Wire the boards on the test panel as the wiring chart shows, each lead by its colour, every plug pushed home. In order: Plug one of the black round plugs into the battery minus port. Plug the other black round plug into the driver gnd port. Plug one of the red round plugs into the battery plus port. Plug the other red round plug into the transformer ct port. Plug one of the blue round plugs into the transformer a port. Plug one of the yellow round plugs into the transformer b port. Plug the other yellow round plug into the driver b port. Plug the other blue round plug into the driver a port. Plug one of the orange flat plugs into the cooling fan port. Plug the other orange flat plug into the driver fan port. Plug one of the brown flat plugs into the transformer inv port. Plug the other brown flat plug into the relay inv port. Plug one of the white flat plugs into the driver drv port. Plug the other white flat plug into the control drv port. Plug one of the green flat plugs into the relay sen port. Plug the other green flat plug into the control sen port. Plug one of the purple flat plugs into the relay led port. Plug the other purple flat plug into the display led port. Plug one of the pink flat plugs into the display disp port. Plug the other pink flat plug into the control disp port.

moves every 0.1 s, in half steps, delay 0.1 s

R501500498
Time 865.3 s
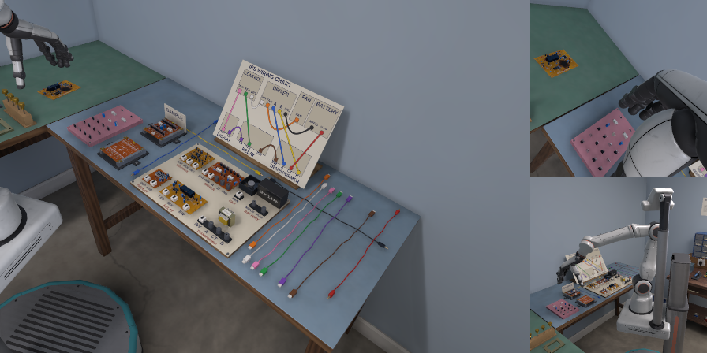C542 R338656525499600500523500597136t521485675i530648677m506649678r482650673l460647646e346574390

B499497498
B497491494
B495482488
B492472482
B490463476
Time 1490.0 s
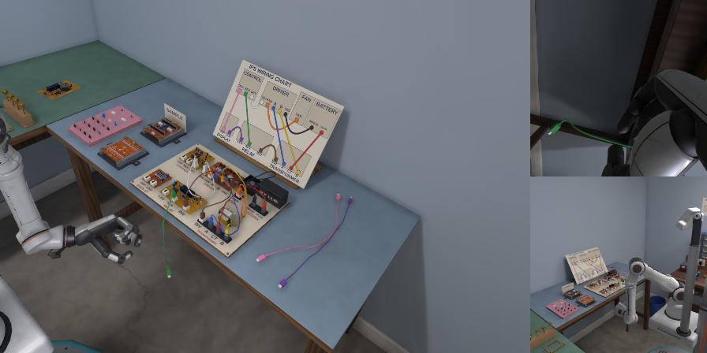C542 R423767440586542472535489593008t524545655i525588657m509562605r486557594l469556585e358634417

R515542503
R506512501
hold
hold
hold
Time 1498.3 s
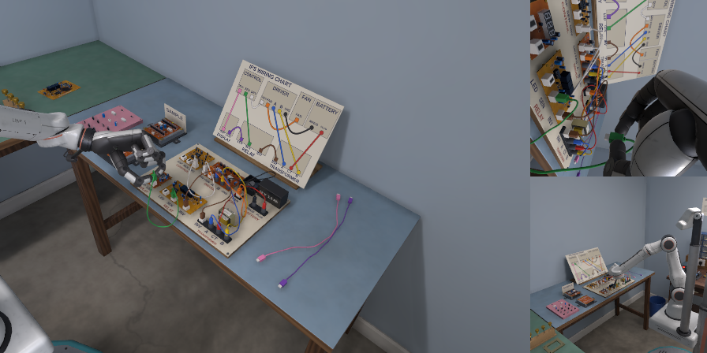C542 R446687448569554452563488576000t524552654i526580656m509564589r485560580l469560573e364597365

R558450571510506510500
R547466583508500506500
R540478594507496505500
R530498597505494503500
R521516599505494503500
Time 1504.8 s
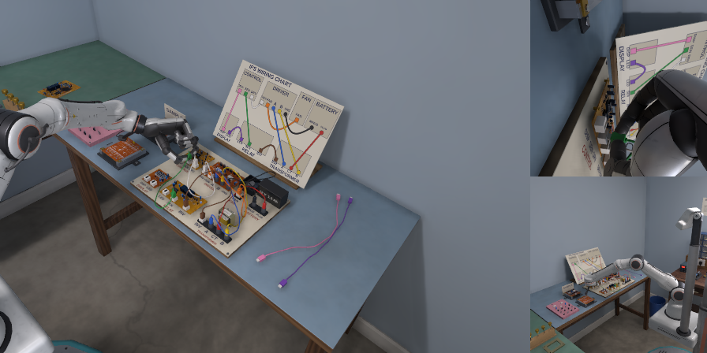C542 R459716506567559455562488577000t524552653i526580656m509564589r486561579l469560572e377634414

R500498497492498506500
R502502499492498506500
R502504499492498506500
R502506499494498505500
hold
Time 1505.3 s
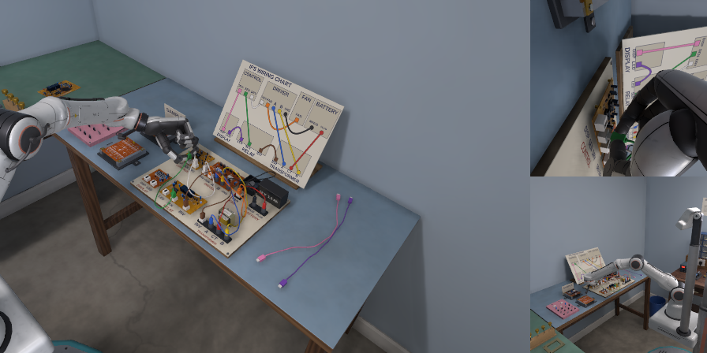C542 R459716506565560453561496579000t524552653i526580656m509564589r486561579l469560572e378635415

R502504496498500501500
hold
hold
R499500496
R499498496
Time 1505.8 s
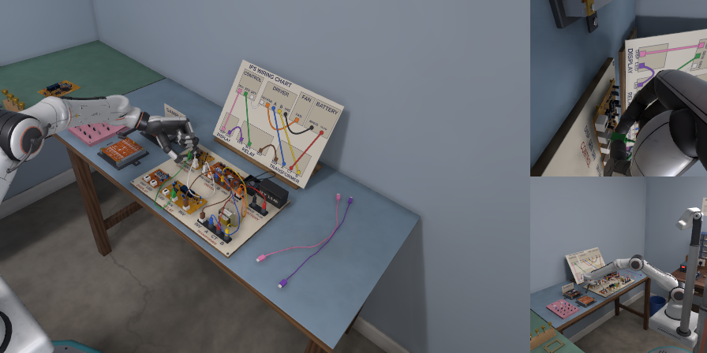C542 R459716506564560452561498579000t524552653i526580656m509564589r486561579l469560572e378635415

R499498496503500500500
R499498496504500502500
R499500496503500500500
R499504496
R497504497502500499500
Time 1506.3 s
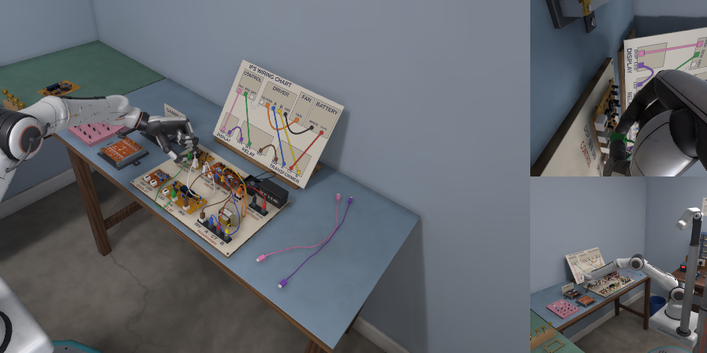C542 R459716506564561453561497579000t525552653i526580656m509564589r486561579l469560572e378634414

R499506496502500499500
hold
hold
R500504497501506502500
R502504496501512504500
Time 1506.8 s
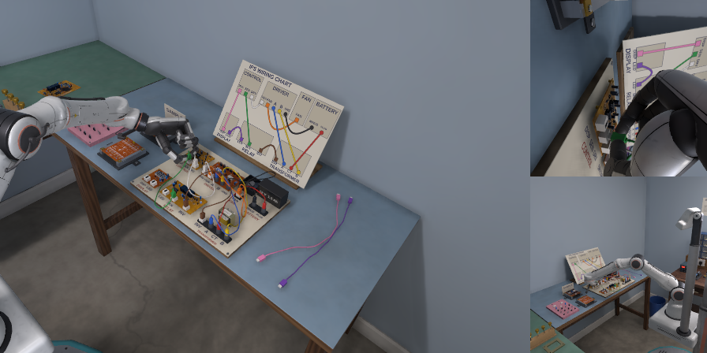C542 R459716506565561454561495579000t524552653i526580656m509564589r486561579l469560572e378634414

R503504497499514506500
R502506496499512506500
R502506496500508503500
R500506497500502500500t503511497
R499506496500492500500
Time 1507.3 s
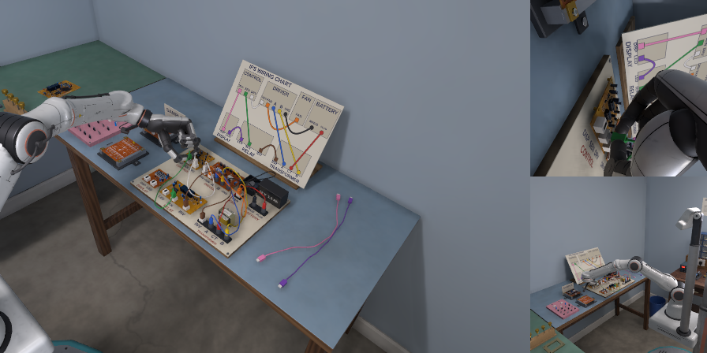C542 R459717505557564449569497573000t524552653i526580656m509564589r486561579l469560572e379638417

R499504496500482500500
R499506493500476500500
R499506493500478500500
R499506496500486500500
R499506496500496500500
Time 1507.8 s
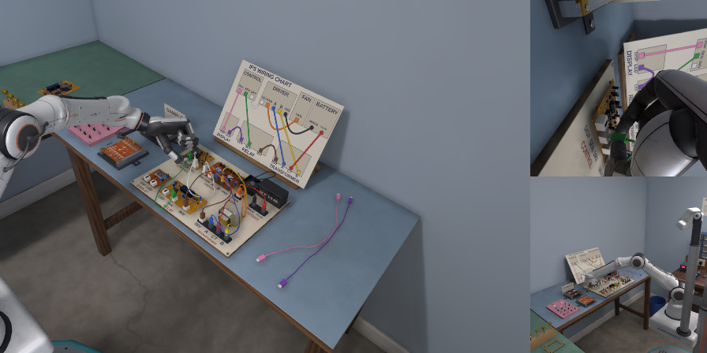C542 R459717506564564458557497582000t523552654i526580656m509564589r486561579l469560572e378631412

R502506496500508500500
R500506497500514500500
R499506496498510501500
hold
hold
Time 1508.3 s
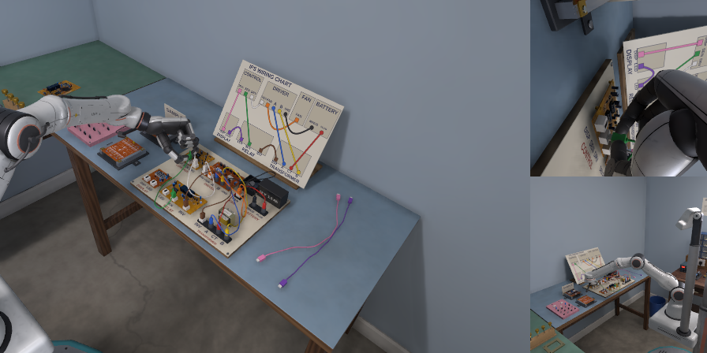C542 R459717506562564455561497579000t523552654i526580656m509564589r486561579l469560572e378633413

R499506496499500498500
hold
hold
Rt505514495i503486492
Rt506519491i504481488
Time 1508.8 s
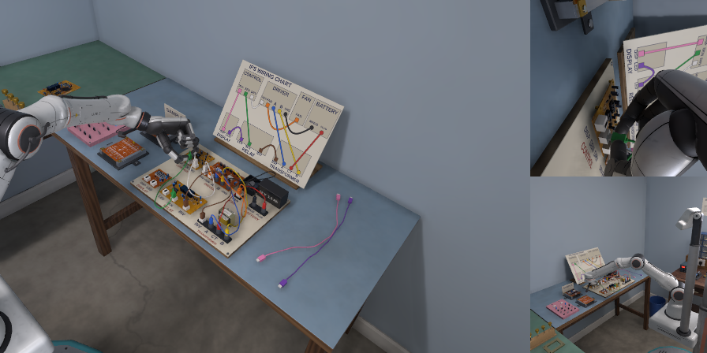C542 R459717506562564455561497579000t523552654i526580656m509564589r486561579l469560572e378633413

R501508494500504500500
R499510496502508499500t505520491i504479488
R499510496502510499500
R499512496500508497500
R501512494500500497500
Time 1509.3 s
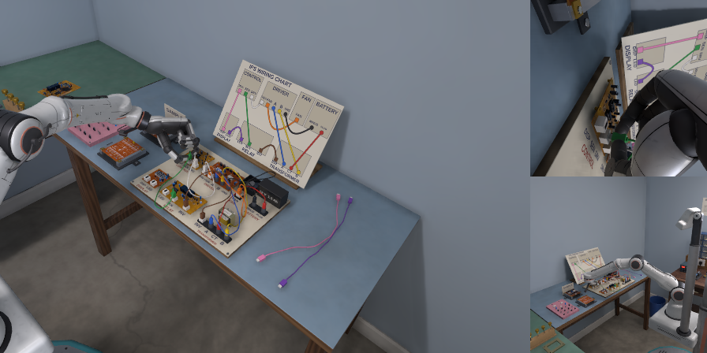C542 R459717506560564452565495575000t523553653i526580656m509564589r486561579l469560572e378636415

R499512493499492498500
R499510493500490500500
R499512493500494500500
hold
hold
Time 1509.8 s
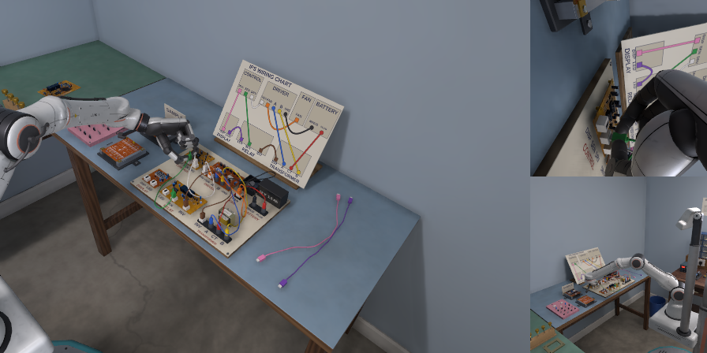C542 R459717506563564456561493579000t523553653i526580656m509564589r486561579l469560572e378633413

R501512494499502498500t507522490i505477486
R501514494499506498500t507523489i505476485
R499516493500508500500t508524488
Ri505476484
R499518493500498497500i505475484
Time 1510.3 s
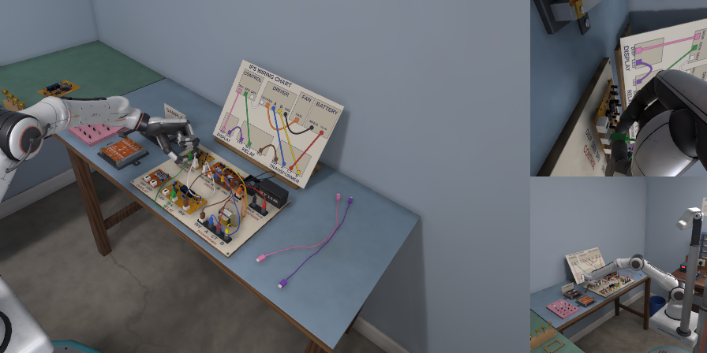C542 R459717506562564455564493576000t523553653i526580656m509564589r486561579l469560572e378634414

R499518493500492497500
R499518493499492498500t506524487i505476485
hold
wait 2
R501508494t503513494i503487493
R501504494t500499500i500499500
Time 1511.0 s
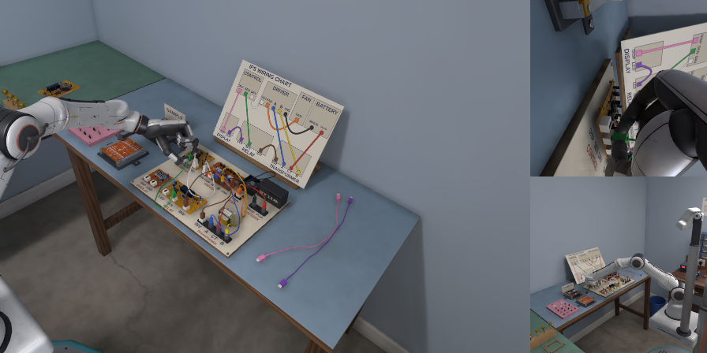C542 R459718506564564458561491579000t522553653i526580656m509564589r486561579l469560572e378633413

Ri500501500
R499504493t500498500i499501500
Rt501498500i500501500
R499496498t500497500i500501499
R491490505i500502499
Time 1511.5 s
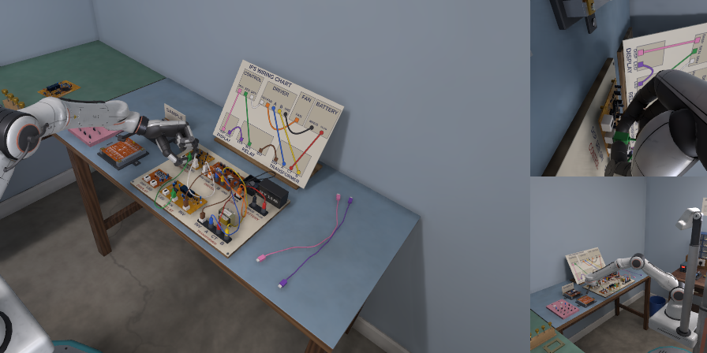C542 R459719505564564457561492579002t523550653i526583656m509564589r486561579l469560572e378632413

R483482511t500499500
R479470512
R479462512t501499501i500501501m500499505r500498503l500499502
R477448513i499502501m500498510r500497509l501497507
R477444513t501498501m500497511r500499507l500498505
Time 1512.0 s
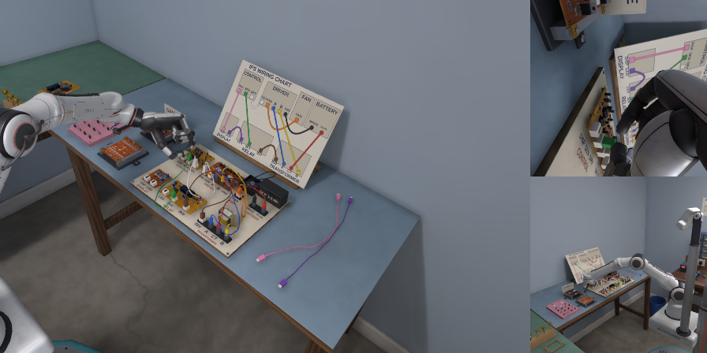C542 R453710509564563457561492579005t523548654i525586656m509563595r486558583l469558575e375632413

R485462507m500500504r500499504l501498507
Rm500500503r500500503l500500504
Rt501500500m500500503l501500502
Rt501500500m500499505r500500503l501500502
R502490496t501499500i500501500m500500503r500500503
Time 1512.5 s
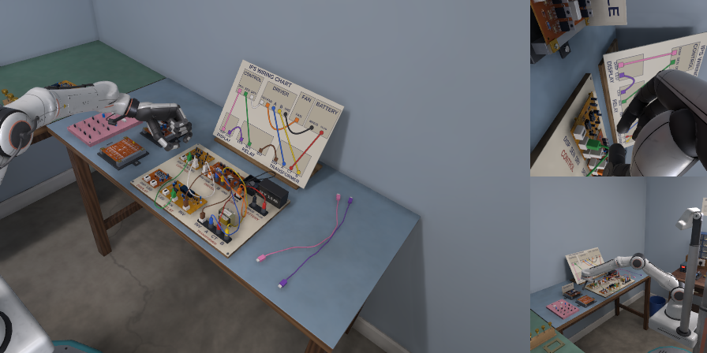C542 R451706510564563457561492579006t524547654i525587657m509561602r486558589l469557581e374631413

R503456485501496504500m500501503r500500503l500500502
R507420471500490510500r500500503l500499502
R511406450500484518500r500499502
R514416435499478524500l501499501
R515428423500476526500
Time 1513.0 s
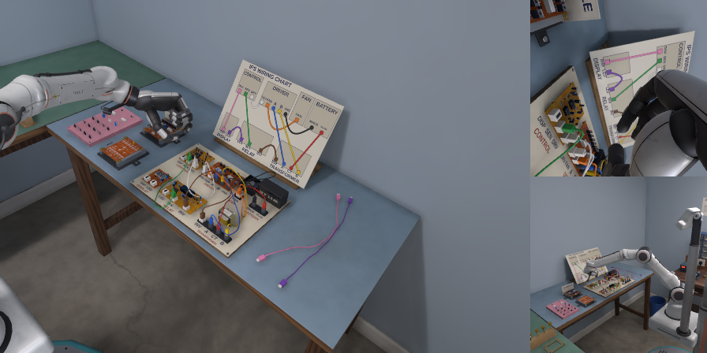C542 R453691503562569463553498585008t525546654i525589657m509562605r486557594l469555585e374619403

R516438418499478527500
R517450419497480525500
R518462421498482523500
R517474422499482521500
R515482426498484520500
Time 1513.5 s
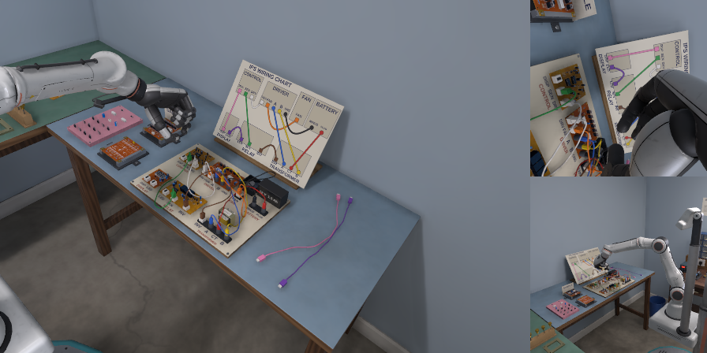C542 R456678483554580474534508594008t525545654i525589657m509562605r486557594l470555585e375602376

R516490431498486517500
R514496435498488517500
R514500437498488517500
R512500439498488517500
R512500441497488515500
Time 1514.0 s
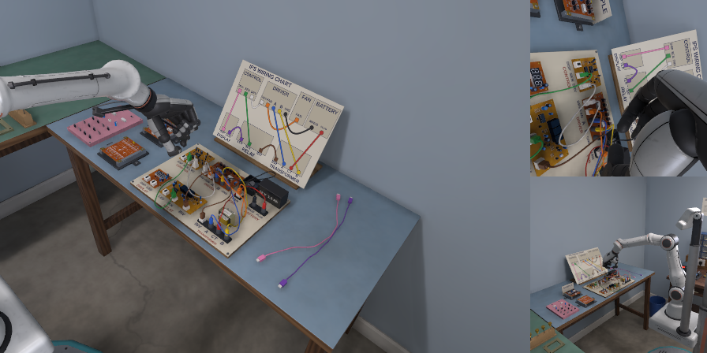C542 R460676464544588481517513598008t525545654i525589657m509562605r486557594l470555585e373597360

R512498441497488515500
R513500440498488517500
R513500440500488516500
R512500439497486515500
R513498433497486515500
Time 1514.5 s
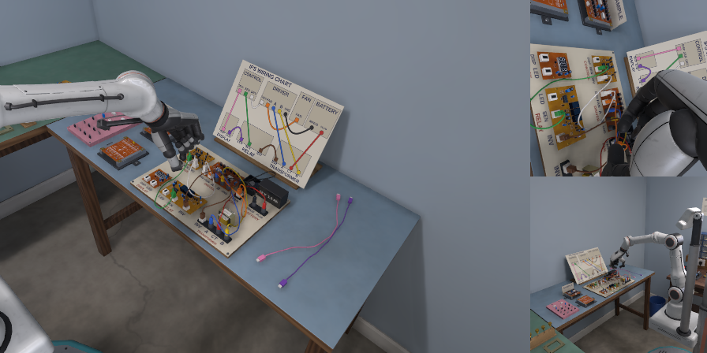C542 R463677449534593485503515599008t525545654i525589657m509562605r486557594l470555585e372596354

R514500429497486518500
R515502426498484520500
R517502422496482521500
R518502418496482521500
R523512414495482522500
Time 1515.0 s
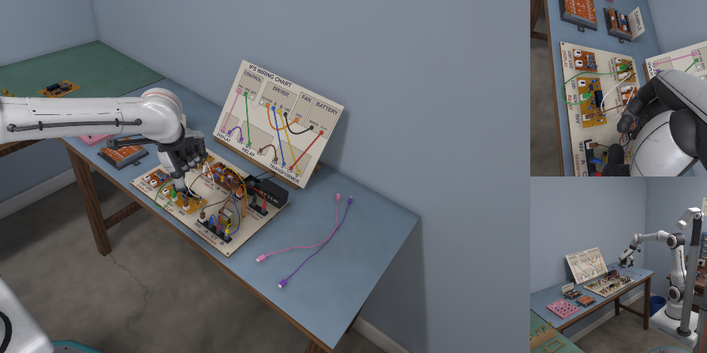C542 R466677432522597488486515598009t525545654i525589657m509562606r486557594l470555585e375596352

R527526413495480525500
R537548421493478526500
R544566428494476528500
R548582438494476528500
R550588447494476528500
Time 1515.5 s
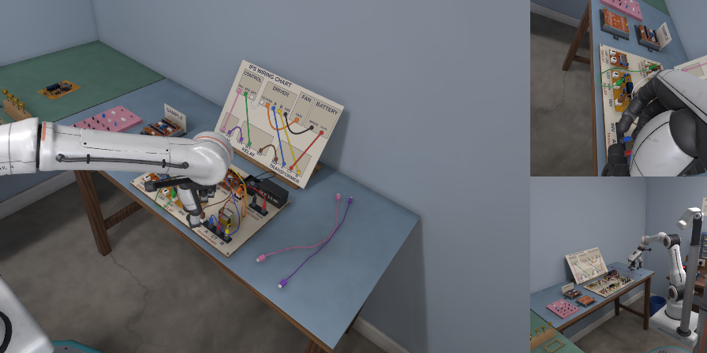C542 R475690410501599489460510591009t525545654i525589657m509562606r486557594l470555585e397603355

R547590454494476528500
R547590457493476526500
R546586458493476523500
R542584460495476522500
R530562468497484518500
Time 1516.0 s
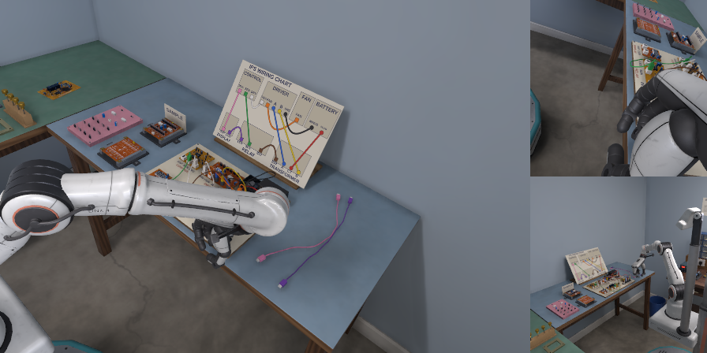C542 R486711399483597485441502580009t525545654i525589657m509562606r486557594l470555585e422621358

R511530486496494508500
hold
hold
hold
R499498498
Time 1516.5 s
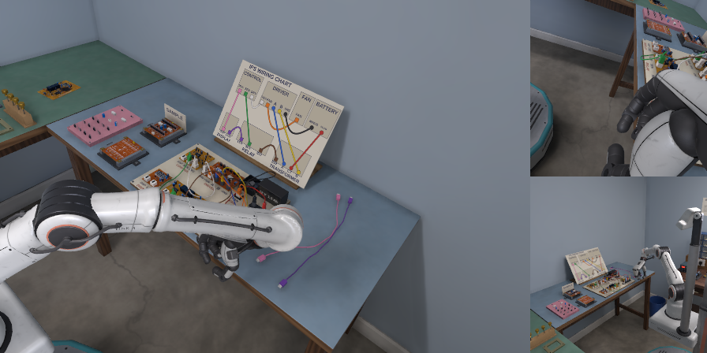C542 R488717396478596483437499577009t525545654i525589657m509562606r486557594l470555585e431632359

hold
R497498500
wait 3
B502497500
B507489500
B515478500
B522468500
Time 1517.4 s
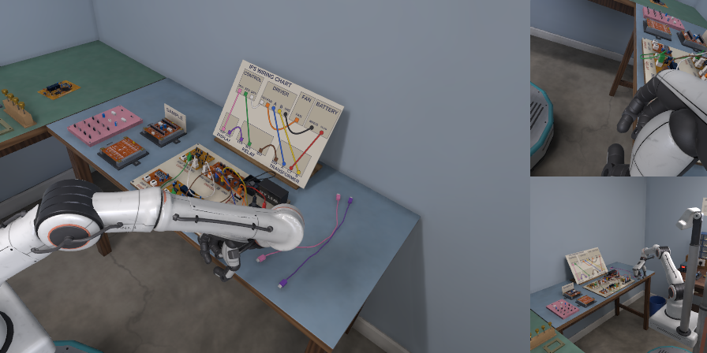C542 R490717396478596483437500577009t525545654i525589657m509562606r486557594l470555585e433632359

B528459500
B532452501
B534450501
B534450500
B532452500
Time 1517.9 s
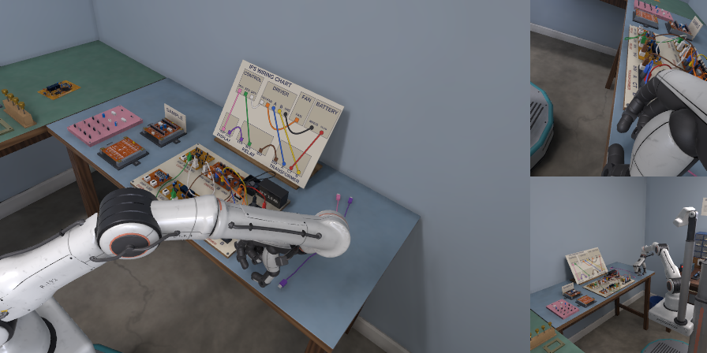C542 R517717393478596483437499577009t525545654i525589657m509562606r486557594l470555585e460632357

B528458500
B523466500
B517476500
B509487500
R496496501
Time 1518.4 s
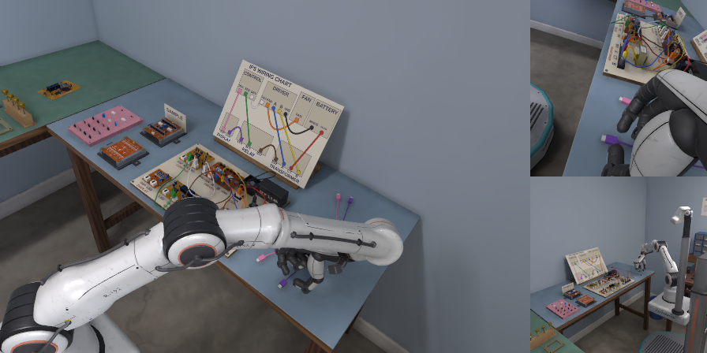C542 R543717391478596483437499577009t525545654i525589657m509562606r486557594l470555585e485632354

hold
hold
R500500500500498500500
hold
hold
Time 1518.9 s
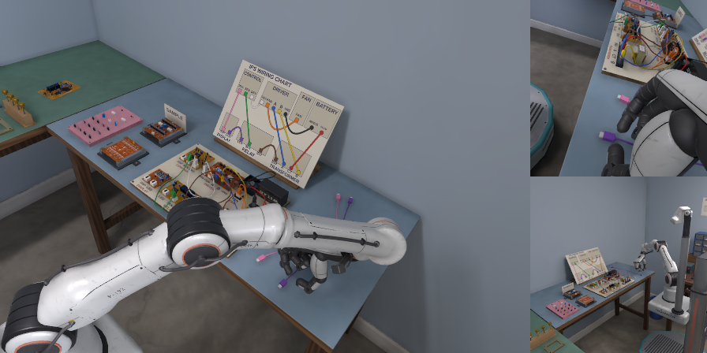C542 R543717391478596483436499577009t525545654i525589657m509562606r486557594l470555585e486632354

hold
R484514508500488500500
R470532517500476500500
R470540517497478500500
R482536509497486500500
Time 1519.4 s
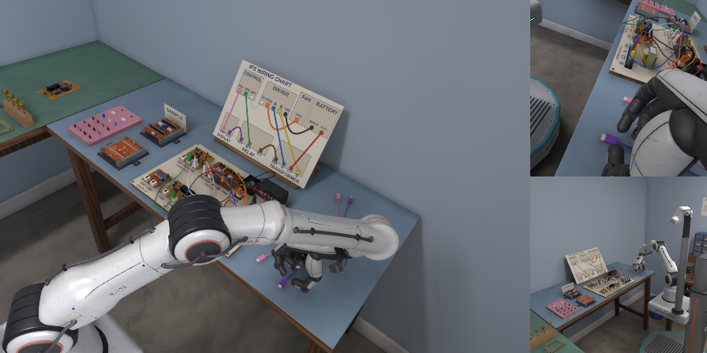C542 R540722393480596480428499569009t525545654i525589657m509562606r486557594l470555585e486632357

R491528502
R496524498
R499512498
hold
hold
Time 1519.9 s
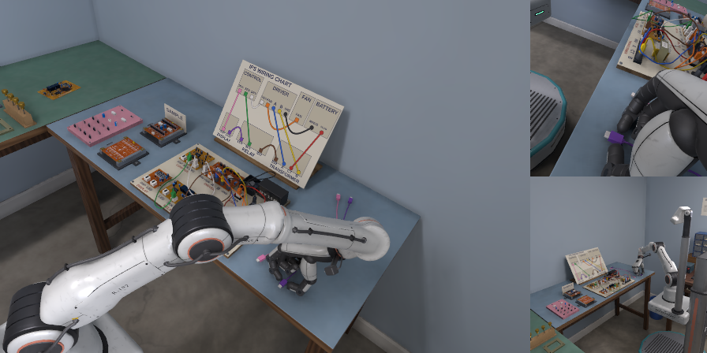C542 R539728394481596478425500567008t525546654i525588656m509562606r486557594l470555585e486634359

Rt499504501i500496501
hold
Ri500496501
Rt499502500i500496500
Rt499502500i500495500
Rt499502500
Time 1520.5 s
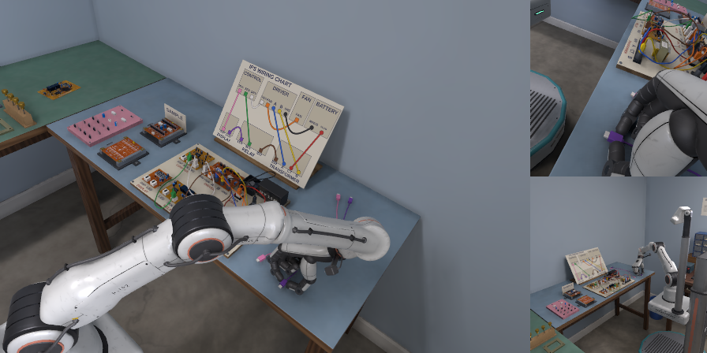C542 R539728394481596479425500567001t525550654i526583656m509562606r486557594l470555585e486634359

R497504500t500499500i500499500
Rt500505498i501495497m500500496r500501497l500501497
Rt501510496i502491495m500499495r500500496l501500496
Rt501512495i502490494r500500496l501501496
Rt501512496i502489495m500500495r500500496l501501496
